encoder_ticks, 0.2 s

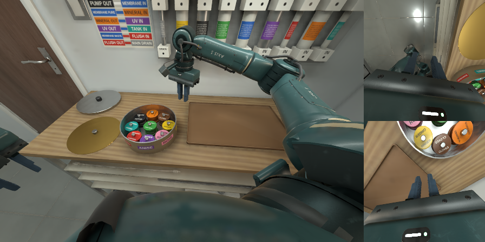R joints 89 45 -74 93 -90 104 109, 494 -234 971, 0 1 -100, 88 48 1, 18. L joints 129 60 -125 120 -74 81 -82, 383 265 949, -1 -1 -100, 71 -70 0, 36. Torso joints 326. Base. Head -26 44. Camera 103 -36 1258, 64 -31 -70, -44 -90 0
3061,2563,1201,3104,1026,3235,3288,18,3516,2734,625,3411,1211,2971,1112,36,326,0,0,2048,1751,2551

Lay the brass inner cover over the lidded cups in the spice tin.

3060,2571,1201,3106,1026,3237,3282,18,3516,2733,625,3411,1210,2971,1112,36,326,0,0,2048,1751,2551
